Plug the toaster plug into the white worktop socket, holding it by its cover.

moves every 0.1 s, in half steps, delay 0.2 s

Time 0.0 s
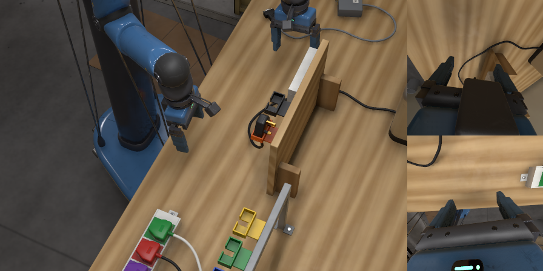C556 R477818464511599498464502407094e430783531 L545818525506598479587485454094e496783599

hold
B497498500
B490494500
B480489500
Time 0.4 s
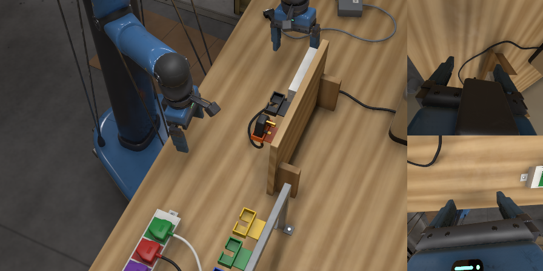C556 R477818464511599498464502407094e430783531 L545818525506598479587485454094e496783599

B471484500
B464480500
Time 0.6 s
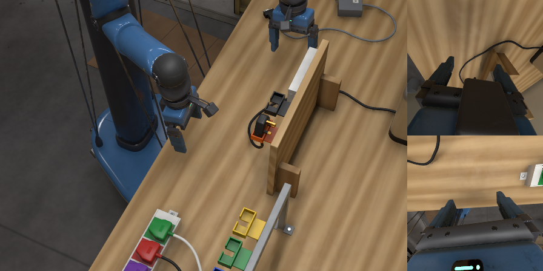C556 R474818464511599498464502407094e428783530 L543818525505598479587485454094e494783599

B460477500
B458476500
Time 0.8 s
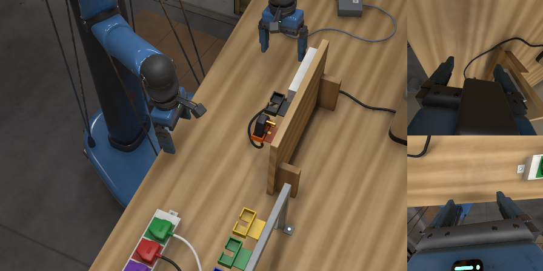C556 R463818463511599498464502407094e416783530 L532818525505598479587485454094e482783598

B459476500
B462478500
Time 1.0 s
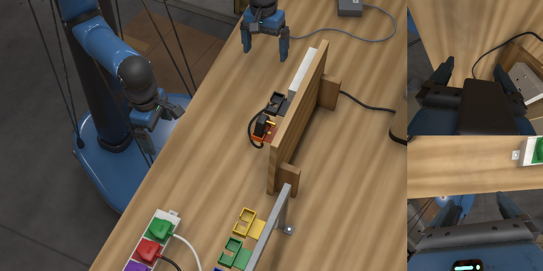C556 R451817462512599498464502407094e405783529 L520817524506598479587485454094e471783598

B468482500
B475486500
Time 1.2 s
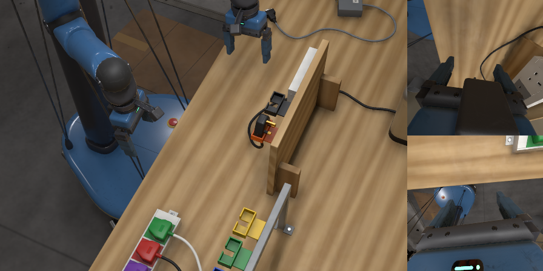C556 R444818462512599498464502407094e400783529 L512817523506598479587485454094e466783597

B484491500
hold
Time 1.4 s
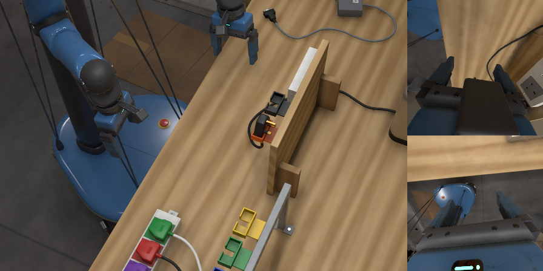C556 R434818461512599498464502407094e389783528 L503817523506598479587485454094e455783597

hold
hold
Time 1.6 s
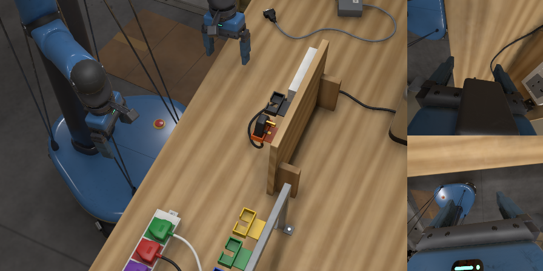C556 R432817461512599498464502407094e387783528 L501817523506598479587484454094e453783597

hold
hold
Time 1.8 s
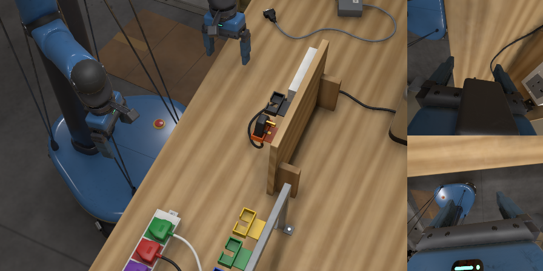C556 R433818461512599498464502407094e387783528 L502818523506598479587485454094e453783597

hold
L498490485499512492500
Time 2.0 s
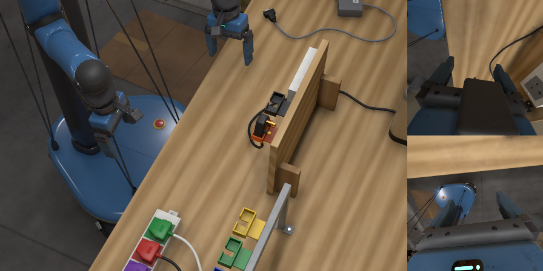C556 R434818461511599498464502407094e387783528 L503818523506598479587485454094e453783597

L505484464499528480500
L510474437501544466500
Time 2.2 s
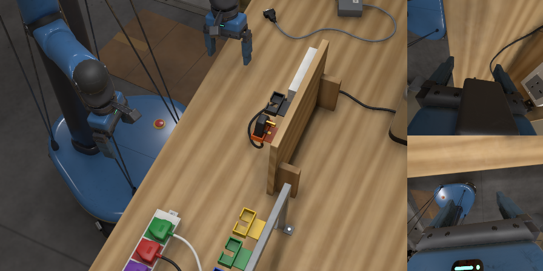C556 R433818461512599498464502407094e387783528 L502817521508597479585483450094e453783596

L513464413504560456500
L510456397509566450500
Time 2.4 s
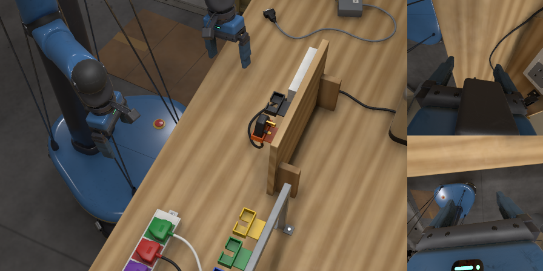C556 R433818461511599498464502407094e387783528 L503814515516596477573473438094e453782593

L507454392512566447474
L507452392516564445500
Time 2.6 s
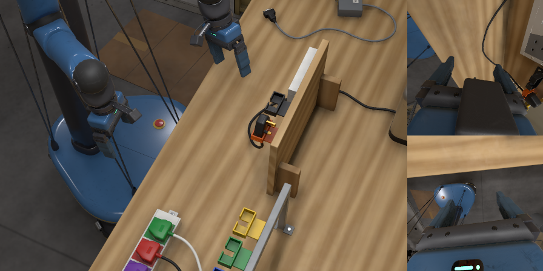C556 R434818461511599498464502407094e387783528 L504810504528593474549463421094e455781587

L508450393522562445500
L510450394526560443500
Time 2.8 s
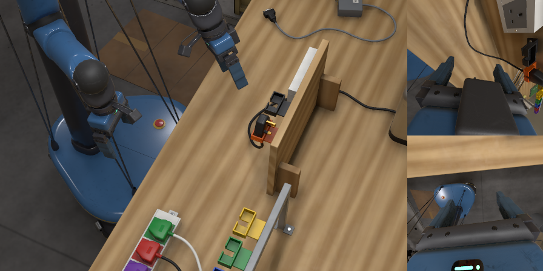C556 R433818461511599498464502407094e387783528 L505804491540587471519462410094e455778579

L510450394529556443500
L510452400530548447500
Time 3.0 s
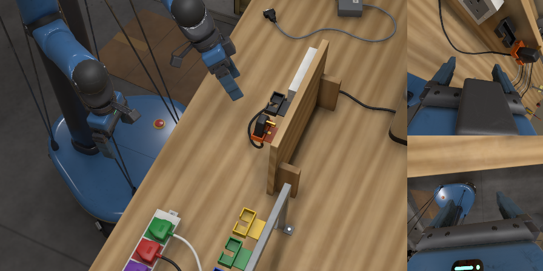C556 R433818461511599498464502407094e387783528 L506800482548582470497467406080e455777575

L507458410530540454500
L503468433521524470500
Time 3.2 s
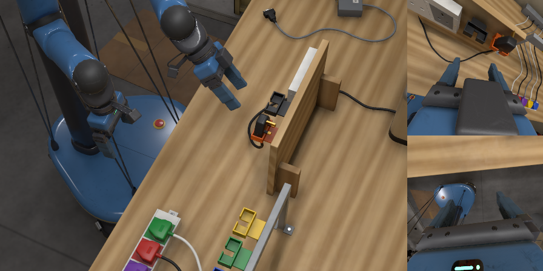C556 R433818461511599498464502407094e387783528 L507794468561572468467486407068e454770563

L501478456509510487500
L503488476501504496500
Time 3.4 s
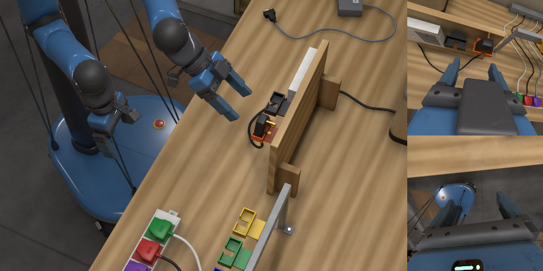C556 R433818461511599498464502407094e387783528 L507791461566568467457497410068e454768559

L502496491
L501500498
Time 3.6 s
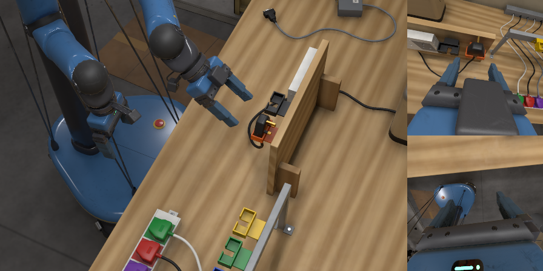C556 R433818461511599498464502407094e387783528 L507788457567566467455501411068e454764554

hold
hold
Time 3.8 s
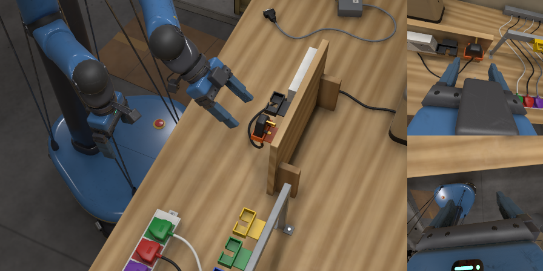C556 R433818461511599498464502407094e387783528 L508789457567566467455501411068e454764554

L511504496
L522512493
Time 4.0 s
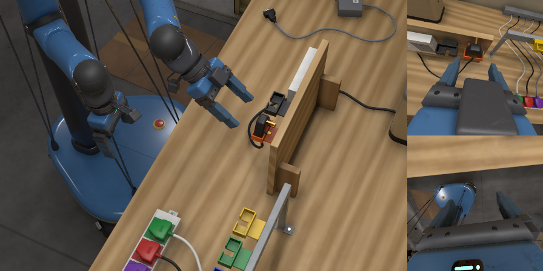C556 R433818461511599498464502407094e387783528 L508789457567566466455500411068e454764554

L529516488500498500500
L533518486
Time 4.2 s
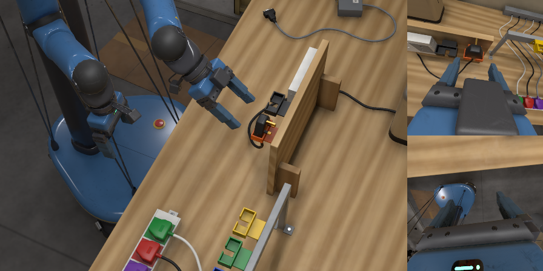C556 R433818461511599498464502407094e387783528 L510790456567566466455500411068e455763553

L529516488
L522512490500500500460
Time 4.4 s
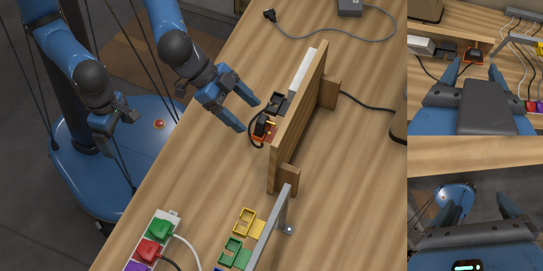C556 R433818461511599498464502407094e387783528 L514792454568566467456501410068e456761551

L515508495500500500460
L508502497500500500460
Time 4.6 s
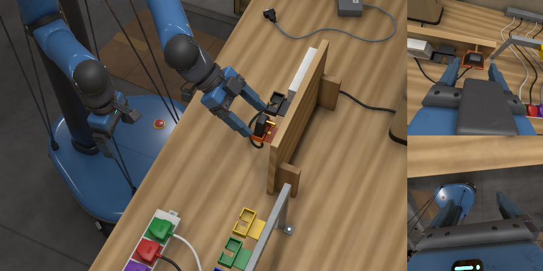C556 R433818461511599498464502407094e387783528 L516794453568566467456501410068e458760550

hold
L500500500500500500460
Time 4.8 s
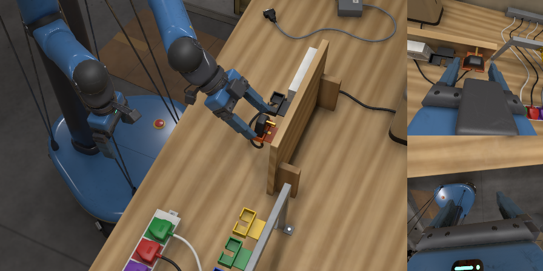C556 R433818461511599498464502407094e387783528 L517794453568566467456501410068e458760549

L498502499499500502460
L498502499500500500490
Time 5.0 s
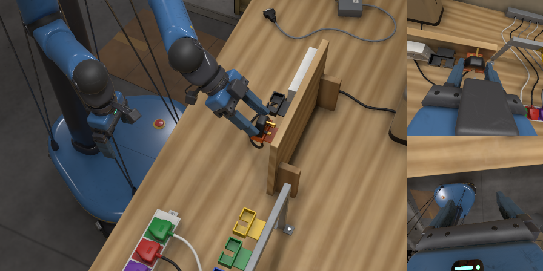C556 R433818461511599498464502407094e387783528 L518794453568566467456501410048e458759549

L498502499500500500490
L498502499500500500490
hold
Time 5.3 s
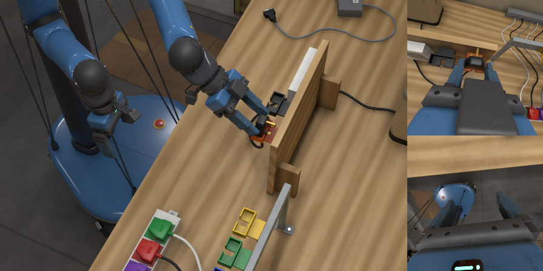C556 R433818461511599498464502407094e387783528 L518794453568566467456501410048e458759549

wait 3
L498484499
L498468499
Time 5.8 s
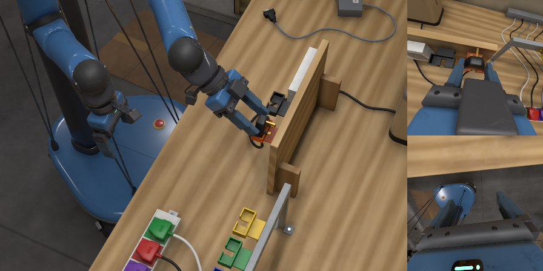C556 R433818461511599498464502407094e387783528 L518794453568566468456501410048e458759549

L493464502
L483470507
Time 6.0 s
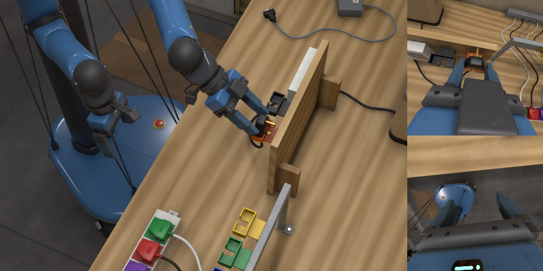C556 R433818461511599498464502407094e387783528 L517792452568566468456501410048e458759549

L469482518
L456494526
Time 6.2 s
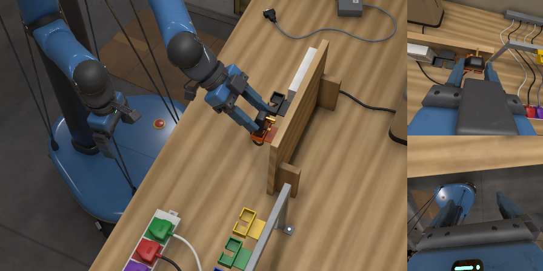C556 R433818461511599498464502407094e387783528 L516788453567566467456500410048e458760549

L456508541
L464518556
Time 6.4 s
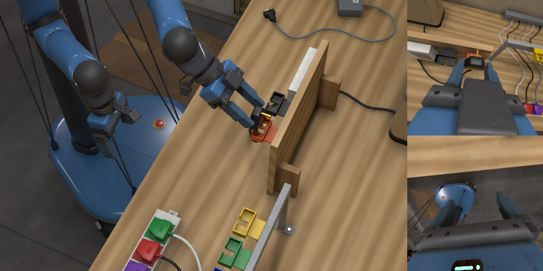C556 R433818461511599498464502407094e387783528 L514787454567566467456500410048e456761550

L495528573
L527534582
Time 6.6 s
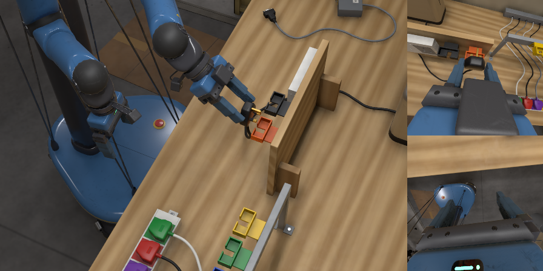C556 R433818461511599498464502407094e387783528 L507788460567566467456500410048e453767558

L543538585
L544538586
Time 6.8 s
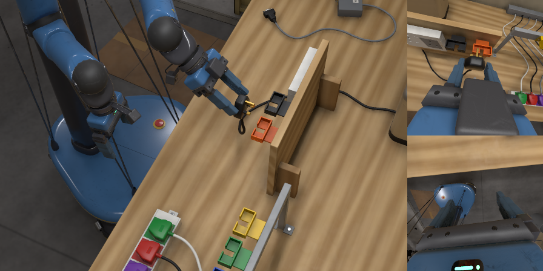C556 R433818461511599498464502407094e387783528 L507790466568566467456500410048e452770562

L544538586
L543536585
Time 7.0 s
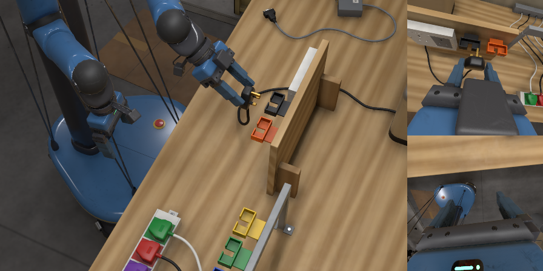C556 R433818461511599498464502407094e387783528 L513796478567566467456500410048e453777574

L543536585
L541536584
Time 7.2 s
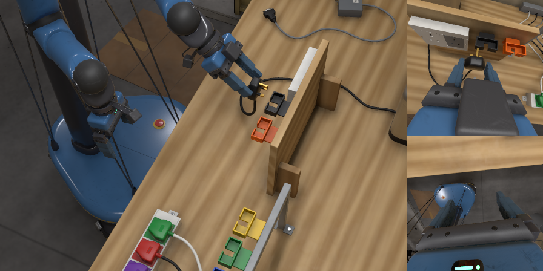C556 R433818461511599498464502407094e387783528 L517799485567566467456500410048e453778579

L541534578500500500462
L533524556
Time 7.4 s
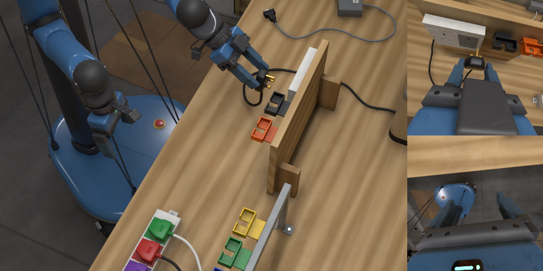C556 R433818461511599498464502407094e387783528 L523804497567566467456500410038e452782590

L516510524
hold
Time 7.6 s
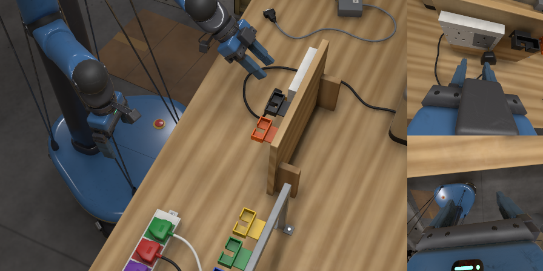C556 R433818461511599498464502407094e387783528 L527807505567566467456500410038e451783595

hold
L500500500
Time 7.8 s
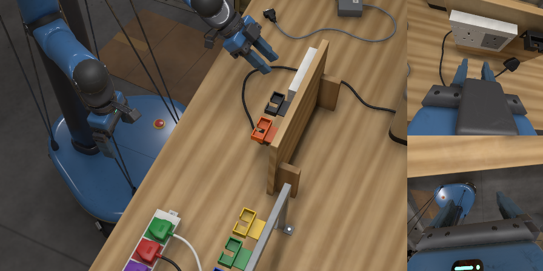C556 R433818461511599498464502407094e387783528 L528808507567566467456500410020e451783595

hold
hold
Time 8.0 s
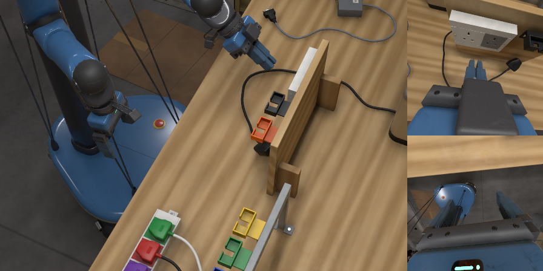C556 R433818461511599498464502407094e387783528 L528808506567566467456500410000e451783595

hold
hold
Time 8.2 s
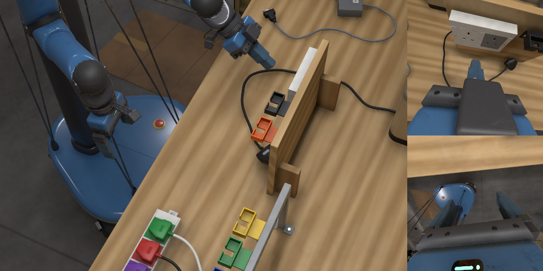C556 R433818461511599498464502407094e387783528 L528808507567566467456500410000e451783595

R500502500 L498500499
R500510500e500512500 L498510499e500512500
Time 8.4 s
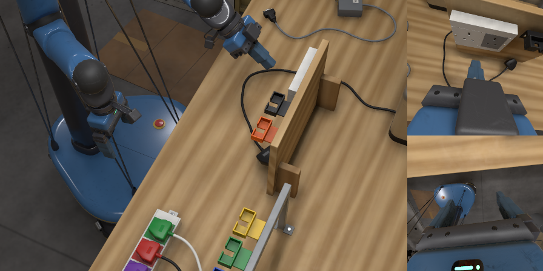C556 R433818461511599498464502407094e387783528 L528808507567566467456500410000e451783595

R500526500e500528500 L500526500e500528500
R500540500e500538500 L500540500e500538500
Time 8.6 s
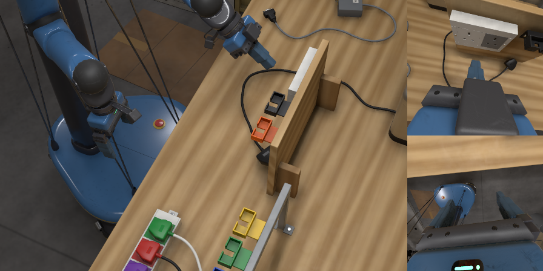C556 R433818461511599498464502407094e387783528 L528808507567566467456500410000e451783595

R500548500e499540502 L500548500e499540502
R500548500e499540502 L500548500e499540502
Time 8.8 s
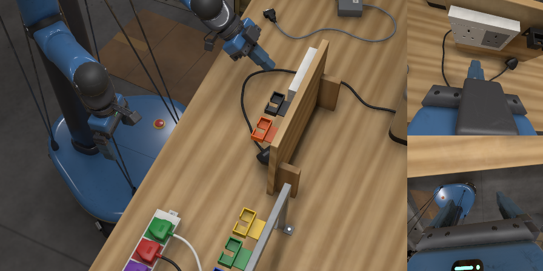C556 R433821461511599498464502407094e387786528 L528811507567566467456500410000e451786595

R500542500e499540502 L500544500e499540502
R500540500e500540500 L500540500e500540500
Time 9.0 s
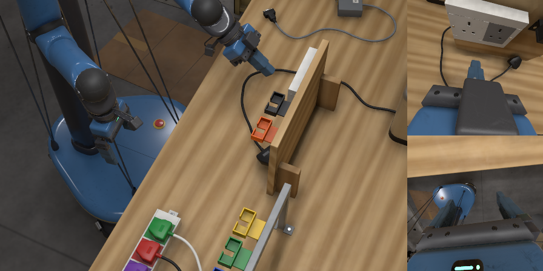C556 R433828461511599498464502407094e386792528 L528818507567566467456500410000e451792595

R500538500e500540500 L500538500e500540500
R500538500e500540500 L500538500e500540500
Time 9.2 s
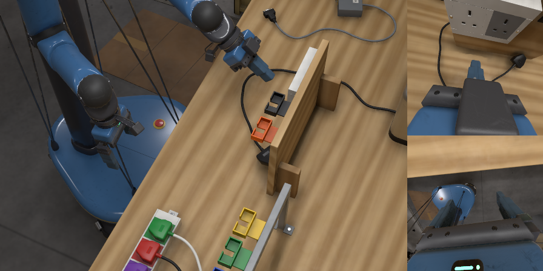C556 R433831461511599498464502407094e386794528 L528822507567566467456500410000e451795595

R500536500e501540498 L500536500e500540500
R500526500e503540497 L500526500e501540498
